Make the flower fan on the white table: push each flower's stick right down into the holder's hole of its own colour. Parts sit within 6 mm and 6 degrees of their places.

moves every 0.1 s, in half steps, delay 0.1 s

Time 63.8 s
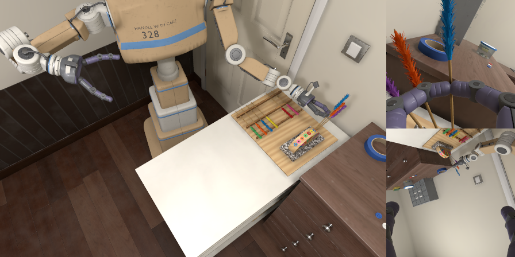C557 R422643395593537503510467594126t500426646i500574647e332649430 L629720407568508427437454437000t500507630i500494631e534696482

L498504501
L498504501
L497502502
L497502502
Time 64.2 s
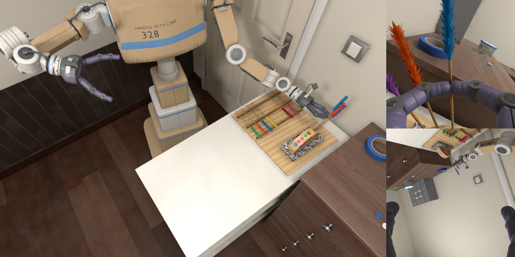C557 R422643395593537503510467594126t500426646i500574647e332649430 L629722407568508427437454437000t500507630i500494631e534697482

L497502500
L498504501
L497504500t500495497i500508495
L496506501t500494496i500510494
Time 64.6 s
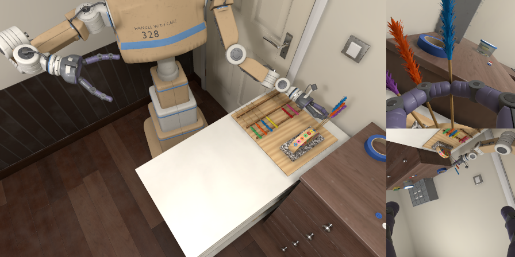C557 R422643396593537503510467594126t500426646i500574647e332649430 L629722407568508427437454437000t500507630i500494631e534697482

Lt500493496i500511493
Lt500492495i500513492
Lt500491494i500514490
Lt500490493i500516489
L497506500t500488492i500518487
L494512499t500486490i500521484
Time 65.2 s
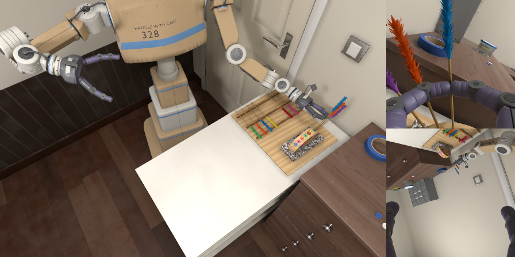C557 R422643396593537503510467594126t500426646i500574647e332649430 L628722407568508427437454437000t500507630i500494631e535697482

L490518497i500522483
L489524496t500486489i500522482
L488526494
L489524496
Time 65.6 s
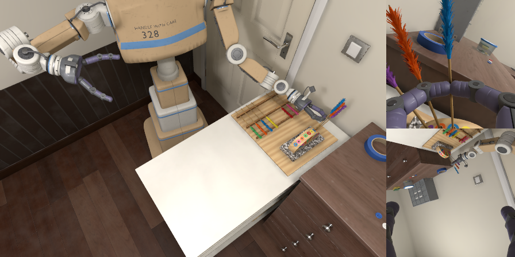C557 R422643396593537503510467594126t500426646i500574647e332649430 L627726406568508427437454437000t500506630i500494631e536697483

L490520497
L490518497
L492516499
L493512501
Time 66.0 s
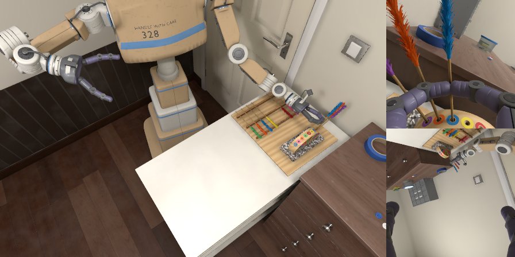C557 R422643396593537503510467594126t500426646i500574647e332649430 L625729405568508427438454437000t500506630i500493631e537697484

hold
hold
Lt500493495i500512492
Lt500499500i500501500
Lt500502500i500498500
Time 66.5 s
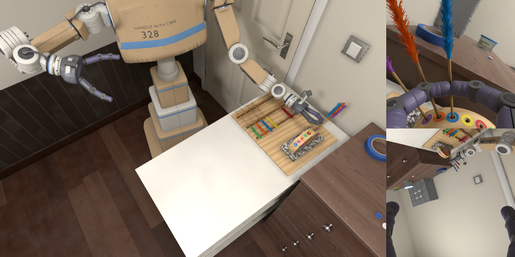C557 R422643396593537503510467594126t500426646i500574647e332649430 L625729405568508427437454437000t500507630i500494631e537698484

Lt500505500i500496500
Lt500509500i500491500
Li500492500
Li500495500
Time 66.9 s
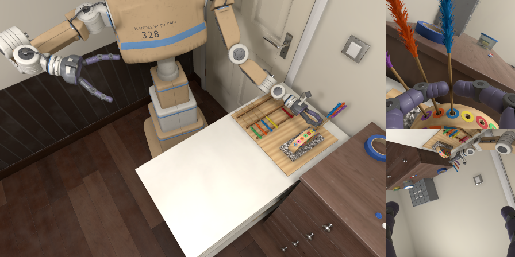C557 R422643395593537503510467594126t500426646i500574647e332649430 L625731404568509427437454437011t500514630i500487631e537698485

Lt500501500
L500496503
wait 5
L501496504
hold
hold
hold
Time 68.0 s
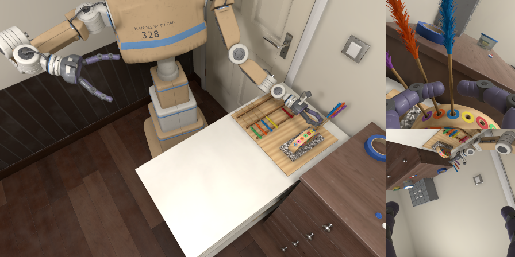C557 R422643395593537503510467594126t500426646i500574647e332649430 L625730405568508427437454437014t500515630i500485631e537698485

hold
Le505504509
Le505510516
Le505512519
Le506512518
Le509510518
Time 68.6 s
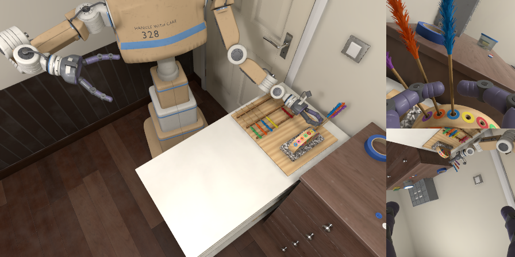C557 R422643396593537503510467594126t500426646i500574647e332649430 L625730405568508427437454437014t500515630i500485631e538700488

L495496509
L483494521e476524521
L466496534504502502500
L449498548512504506500
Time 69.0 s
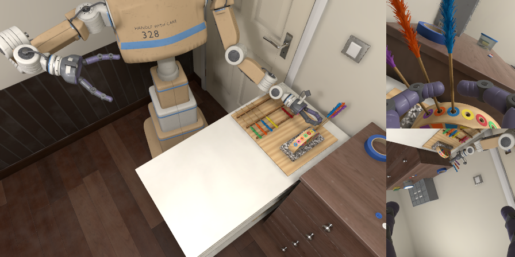C557 R422643395593537504510467594126t500426646i500574647e332649430 L623730407567509427437454437014t500515630i500485631e532706493

L437506555526510510500
L433514553540516515500
L431520552550520519500
L430524550556522522500
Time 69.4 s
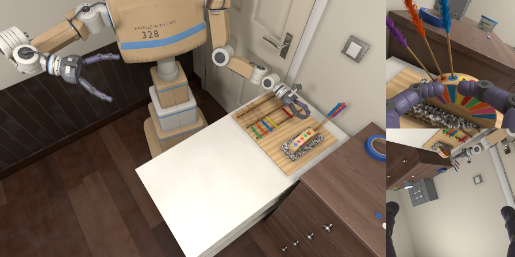C557 R422643396593537504510467594126t500426646i500574647e332649430 L610733417560530426436463433014t500515630i500485631e518712500

L430526547557522524500
L432526546557522524500
L432526546557522524500
L429526546558524525500
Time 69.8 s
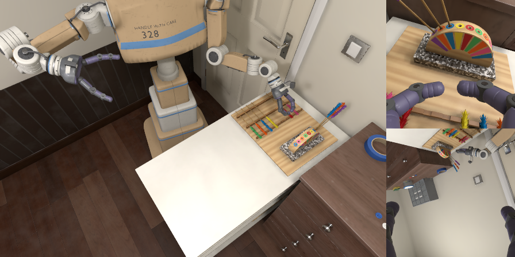C557 R422643395593537504510467594126t500426646i500574647e332649430 L594739427542566438430480432014t500515630i500485631e517714504

L431526545558522525500
L432528546558522525500
L436530545554522523500
L446528538549520520500
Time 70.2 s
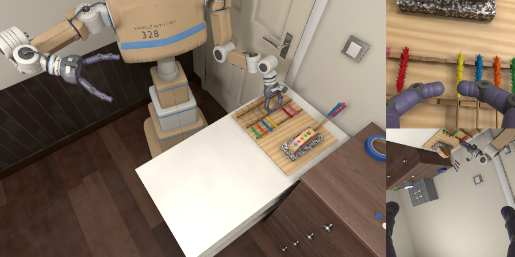C557 R422643396593537503510467594126t500426646i500574647e332649430 L579746437521591464422494438014t500515630i500485631e528714509

L458528531539514517500
L478528520524508511500
L493524511509504505500
L499514506504502502500
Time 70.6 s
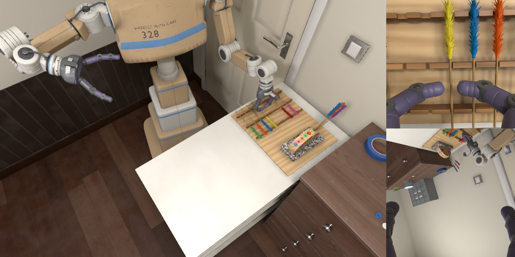C557 R422643395593537503510467594126t500426646i500574647e332649430 L571752443510598485417500444014t500515630i500485631e531713508

hold
hold
hold
L501498502
hold
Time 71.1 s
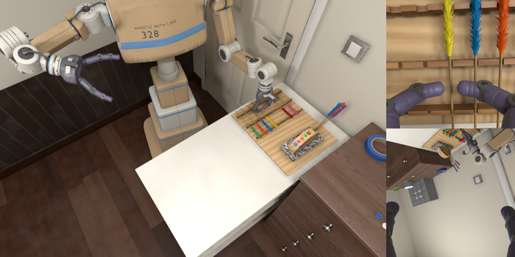C557 R422643395593537503510467594126t500426646i500574647e332649430 L571754443510599486417500444014t500515630i500485631e531713507

L503498500
L503500500
hold
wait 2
L500512503
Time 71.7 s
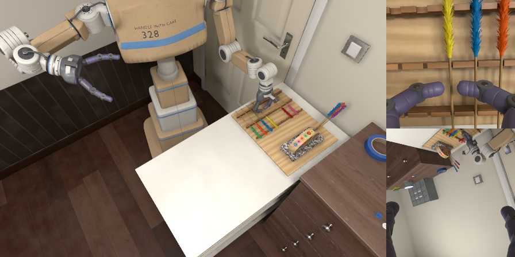C557 R422643395593537503510467594126t500426646i500574647e332649430 L572754442510598486417500444014t500515630i500485631e531713507

L500526503
L501528504
L501522504
L501516502
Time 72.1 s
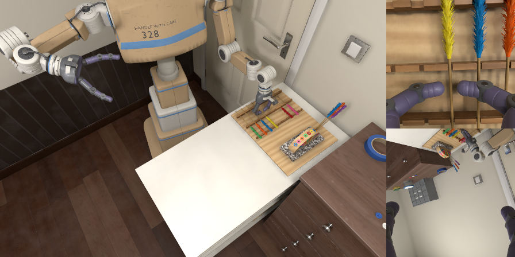C557 R422643395593537503510467594126t500426646i500574647e332649430 L571759443510599486417500444014t500515630i500485631e530713508

L501508502
L501502502
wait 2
Lt500494500i500505500
hold
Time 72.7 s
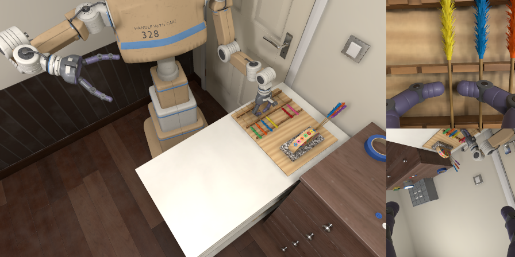C557 R422643395593537503510467594126t500426646i500574647e332649430 L571760442510598486417500444014t500515630i500485631e530713508

Li500505500
Lt500496500i500505500
Lt500497500i500505500
Lt500497500i500505500
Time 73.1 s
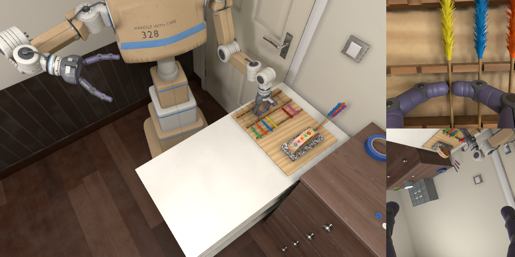C557 R422643395593537503510467594126t500426646i500574647e332649430 L571760443510599486417500444001t500509630i500491631e530713508

Lt500500499i500503498
Lt500498498i500505496
Lt500497498i500506496
hold
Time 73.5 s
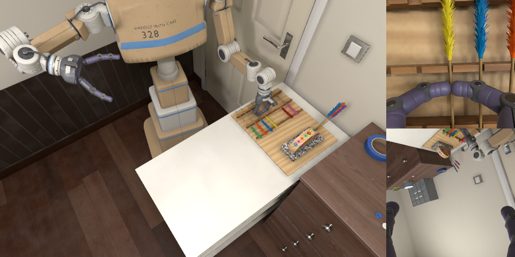C557 R422643395593537503510467594126t500426646i500574647e332649430 L571761443510599486417500444000t500508630i500493630e530713508

Li500505498
L501488504
L502468503
L510446497492500496500
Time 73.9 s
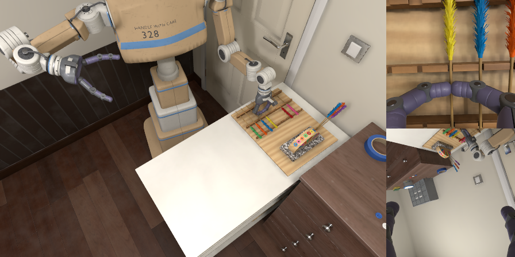C557 R422643395593537503510467594126t500426646i500574647e332649430 L571758443510598486417500444000t500508630i500494630e530713508

L523428487483496491500
L540424476471492482500
L561424462455488472500
L572432456446486467500t500496497i500506497
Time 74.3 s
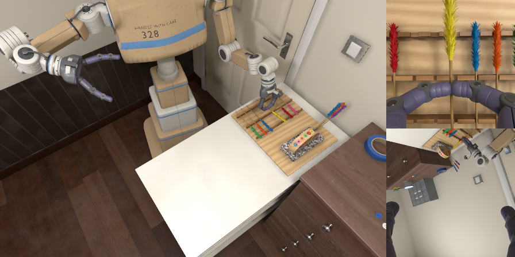C557 R422643395593537503510467594126t500426646i500574647e332649430 L580743437523592467420498441000t500508630i500494630e530713509

L577434452443484466500e471508505
L578434451440484466500t500495497i500507496e469504496
L578436451440484463500i500508496e471502492
L578436451440484463500t500494497i500508495e480500488
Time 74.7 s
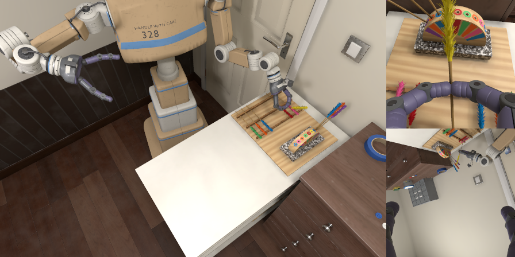C557 R422643395593537503510467594126t500426646i500574647e332648430 L596729425546564439425491434000t500507629i500494630e525714508

L580436450440484463500e496496485
L577438449441484465500
L577440446441484465500
L569454448451488470500t500496497i500507496
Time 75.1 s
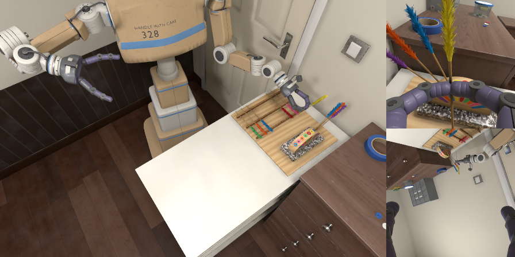C557 R422643395593537503510467594126t500426646i500574647e332649430 L612716414565523427430481432000t500507630i500494631e526712503

L557474447465492479500t500498498i500505497
L541494455481496489500
L523510464492498496500
L509514480i500504498
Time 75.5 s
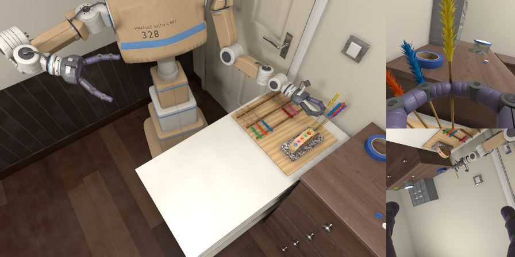C557 R422643395593537503510467594126t500426646i500574647e332649430 L621713404569504427430476433000t500507629i500494630e534707495

hold
L501500502
hold
hold
L498506501
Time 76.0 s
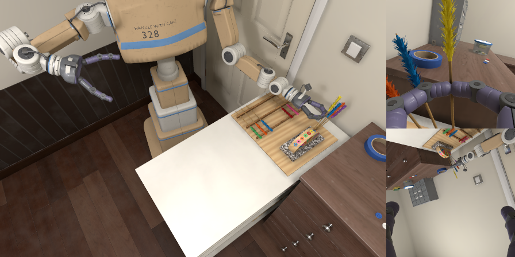C557 R422643396593537503510467594126t500426646i500574647e332649430 L622714403569504427430476433000t500507629i500494630e534706494

L497512500
L497510500
L500506500
L500504503
